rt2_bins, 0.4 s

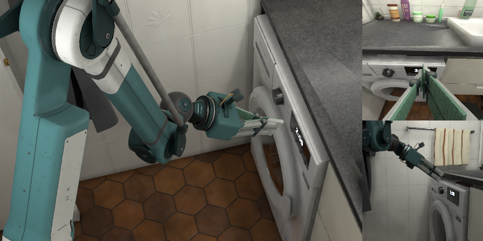R 800 -133 904, 59 -58 -56, -70 -71 0, 0. Camera -56 -512 2229, 46 37 -81, 54 -84 -8

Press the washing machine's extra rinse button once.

0 128 128 97 128 128 128 255
